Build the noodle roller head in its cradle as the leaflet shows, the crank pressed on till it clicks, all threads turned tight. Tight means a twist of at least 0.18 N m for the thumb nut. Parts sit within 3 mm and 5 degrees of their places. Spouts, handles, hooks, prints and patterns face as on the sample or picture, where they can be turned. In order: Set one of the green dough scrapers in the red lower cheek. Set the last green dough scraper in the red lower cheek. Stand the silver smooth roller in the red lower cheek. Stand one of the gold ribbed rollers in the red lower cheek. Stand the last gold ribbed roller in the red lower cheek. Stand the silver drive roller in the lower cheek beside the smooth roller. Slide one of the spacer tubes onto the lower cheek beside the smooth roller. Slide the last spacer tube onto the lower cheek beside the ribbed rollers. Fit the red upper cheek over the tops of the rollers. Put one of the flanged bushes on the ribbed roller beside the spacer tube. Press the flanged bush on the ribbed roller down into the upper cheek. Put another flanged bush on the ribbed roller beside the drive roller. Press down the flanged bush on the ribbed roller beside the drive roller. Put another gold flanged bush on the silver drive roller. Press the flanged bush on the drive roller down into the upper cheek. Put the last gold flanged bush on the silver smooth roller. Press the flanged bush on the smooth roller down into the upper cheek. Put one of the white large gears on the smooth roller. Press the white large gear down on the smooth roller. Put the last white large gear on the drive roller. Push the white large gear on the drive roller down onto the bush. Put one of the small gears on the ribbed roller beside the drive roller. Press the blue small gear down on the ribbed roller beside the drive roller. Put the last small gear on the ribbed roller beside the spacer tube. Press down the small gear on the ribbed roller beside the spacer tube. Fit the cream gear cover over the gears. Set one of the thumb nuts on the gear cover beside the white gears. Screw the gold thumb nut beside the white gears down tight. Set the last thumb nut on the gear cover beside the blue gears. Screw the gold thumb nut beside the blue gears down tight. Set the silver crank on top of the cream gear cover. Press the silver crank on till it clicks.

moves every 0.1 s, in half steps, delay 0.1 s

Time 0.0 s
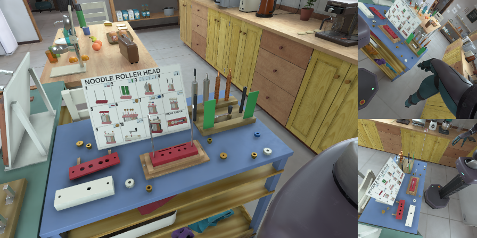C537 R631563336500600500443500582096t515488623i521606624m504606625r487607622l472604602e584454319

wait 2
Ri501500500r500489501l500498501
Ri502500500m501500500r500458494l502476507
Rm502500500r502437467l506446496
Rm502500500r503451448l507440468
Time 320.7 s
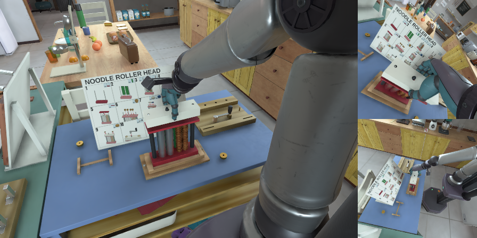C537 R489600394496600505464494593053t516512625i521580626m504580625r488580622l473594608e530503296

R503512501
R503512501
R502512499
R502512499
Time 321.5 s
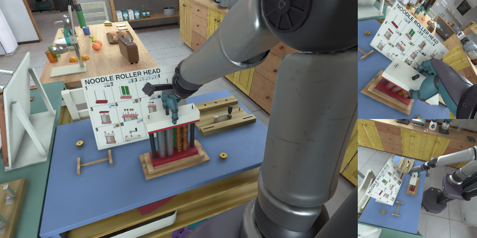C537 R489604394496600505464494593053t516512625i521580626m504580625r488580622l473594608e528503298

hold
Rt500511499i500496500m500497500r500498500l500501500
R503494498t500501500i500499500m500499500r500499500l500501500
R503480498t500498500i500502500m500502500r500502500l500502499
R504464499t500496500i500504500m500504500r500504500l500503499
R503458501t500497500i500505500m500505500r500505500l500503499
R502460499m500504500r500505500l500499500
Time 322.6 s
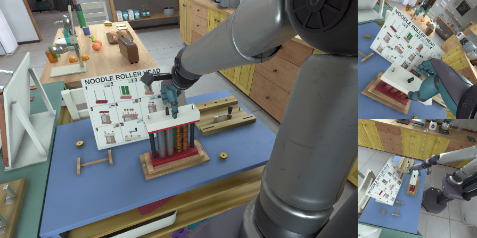C537 R489596394496600505464494593063t516507625i521586626m504586626r488586622l473589609e532503295

R502498499
Rl500502499
hold
Ri500501500l500500499
Rt500496501i501506501m501503500r500493499l499500500
Rt500489500i502511500m501510500r501472489l501485499
Rt500484499i502516499m502516500r502457466l505461484
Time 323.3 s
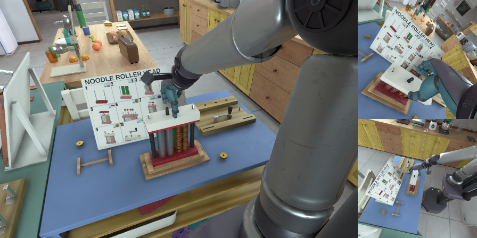C537 R489596394496600505464494593066t515506625i521588626m504587626r488584622l474583611e532503295

Rt500485498i502514498m502516500r502465451l505459462
Rr501485460l503476455
Rm501505499r501498480l500496468
Rl500502488
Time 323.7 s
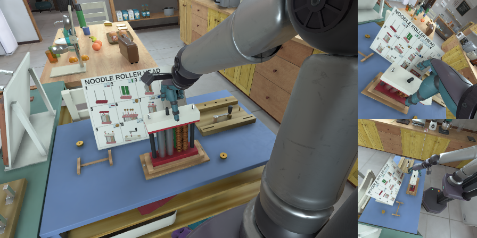C537 R489596394496600505464494593096t515489623i524605624m506605626r490540573l479538575e532503295

Rr500500498l501499497
Rl501500498
hold
hold
Rl500500499
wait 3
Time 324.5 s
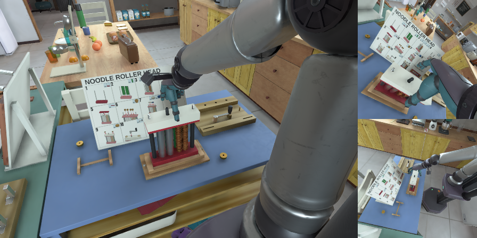C537 R489596394496600505464494593096t515488623i524606624m507607625r490540566l479539560e532503295

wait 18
B500504500
B500512500
B500523500
B500535500
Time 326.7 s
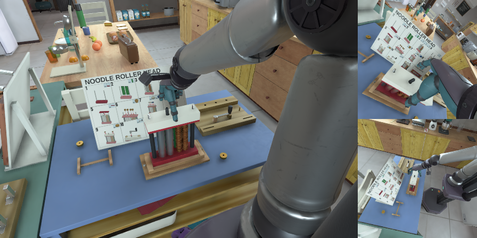C537 R487596393496600505464494593096t515488623i524606624m507607625r490540566l479539560e530503294

B500546500
B500554500
B500560500
B500564499
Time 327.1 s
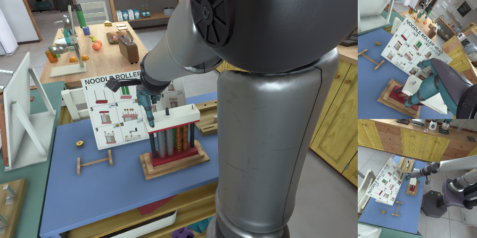C537 R467596386496600505464494593096t515488623i524606624m507607625r490540566l479539560e513503288

B500566499
B500566500
B500564500
B500560500
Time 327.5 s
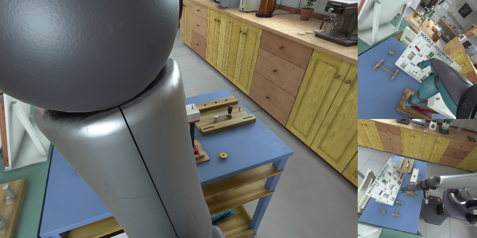C537 R440596377496600505464494593096t515488623i524606624m507607625r490540566l479539560e486503279

B500554500
B500546500
B500537499
B500526500
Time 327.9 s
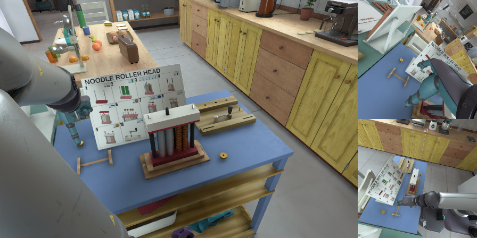C537 R419596369497600505464494593096t515488623i524606624m507607625r490540566l479539560e464503271

B500514500
hold
hold
hold
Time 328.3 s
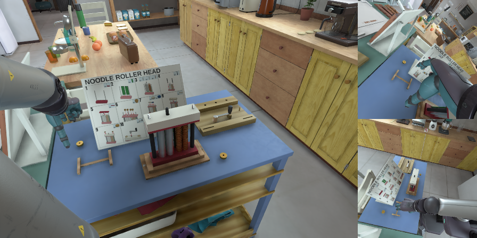C537 R415596368496600505464494593096t515488623i524606624m507607625r490540566l479539560e457503269

hold
hold
hold
hold
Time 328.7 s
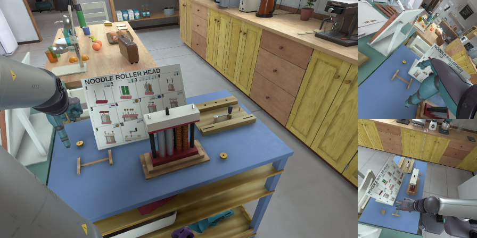C537 R415596368496600505464494593096t515488623i524606624m507607625r490540566l479539560e457503269

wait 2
R502502499
R502514499e500516500
R502534499e500534500
R504552499e498550501
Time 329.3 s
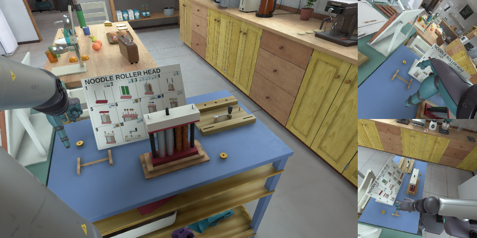C537 R415597368496600505464494593096t515488623i524606624m507607625r490540566l479539560e457503269

R503562501e495556503
R503562501e495556503
R502554499e500554500
R502538499e507548496
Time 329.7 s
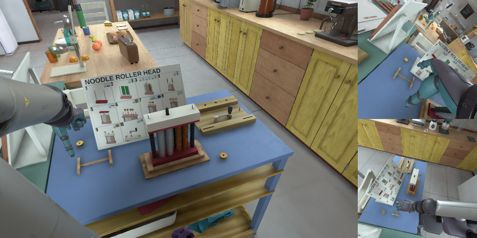C537 R415606368496600505464494593096t515488623i524606624m507607625r490540566l479539560e456512269

hold
hold
hold
hold
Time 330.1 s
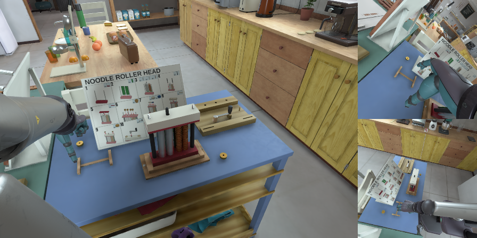C537 R415611368496600505464494593096t515488623i524606624m507607625r490540566l479539560e457518269

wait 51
R503494501
R499488503501498502500
R496480505504496502500
R494472506505494504500
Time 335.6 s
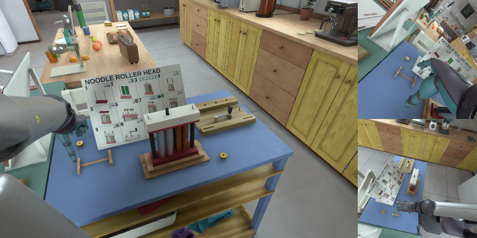C537 R415611368496600505464494593096t515488623i524606624m507607625r490540566l479539560e458518269

R493464507506492506500e529496500
R491458508507490507500e535496503
R489454512507488507500e540496507
R490454514505486508500
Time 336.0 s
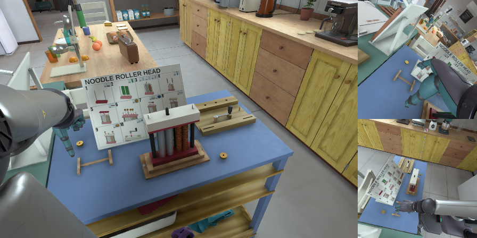C537 R413605369493599508461490591096t515488623i524606624m507607625r490540566l479539560e462517269

R490456518505486508500
R492460520504486507500e549500528
R492468524504486507500e546502534
R492480524501486504500e544504545
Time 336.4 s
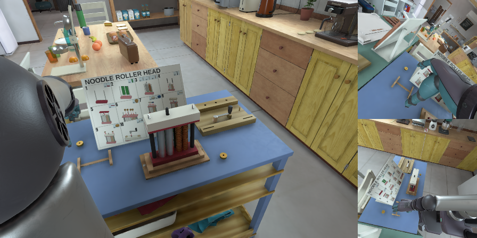C537 R411598372488599511454485587096t515488623i524606624m507607625r490540566l479539560e470517272

R493492529499486503500e541504555
R491504530497486502500e533506562
R489516531497484499500e524508566
R488528529495484496500e513512568
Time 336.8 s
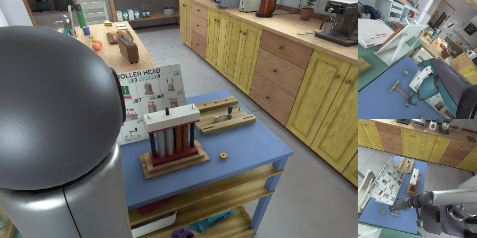C537 R409596377485598510447484583096t515488623i524606624m507607625r490540566l479539560e477517280

R487538528494486494500e504514569
R486546526495486492500e496514567
R486552523495486489500e488514565
R485554522495486489500e482516560
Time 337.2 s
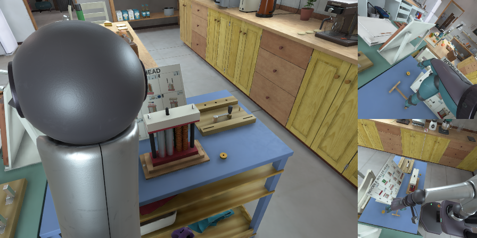C537 R406601382487599505440488579096t515488623i524606624m507607625r490540566l479539560e478520292

R485554517495488489500e477516556
R487552513497490488500e476514547
R489546509497490488500e476512540
R492540505498492489500e478512531
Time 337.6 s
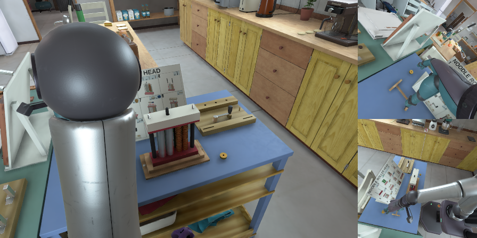C537 R404611385494600501433495574096t515488623i524606624m507607625r490540566l479539560e475522301

R493532504497494492500e480510525
R495520503498496494500
R498510501
hold
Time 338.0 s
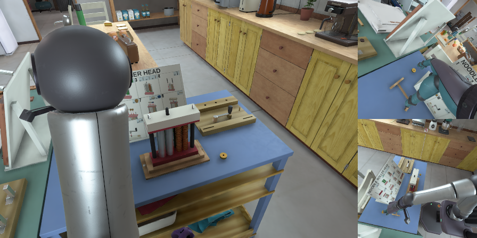C537 R403617386499600500430500572096t515488623i524606624m507607625r490540566l479539560e471524306

hold
hold
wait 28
R496504512500496500500t500514501i500488501m500490500
R487514528500492500500t500516501i500486501m500488500
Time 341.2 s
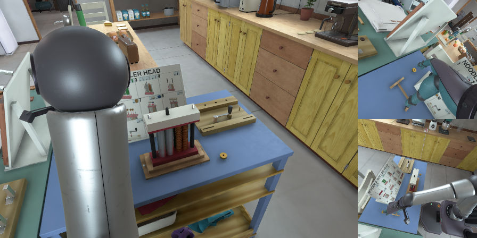C537 R402617386500600500430500571096t515488623i524605624m507606625r490540566l479539560e471524306

R473536554500486500500t500514500i500487500m500488500
R462556573501482502500t500512500i500489500m500488500
R456574586501480502500t500515500i500488500m500488500
R452582591501478502500t500513500i500488500m500488500
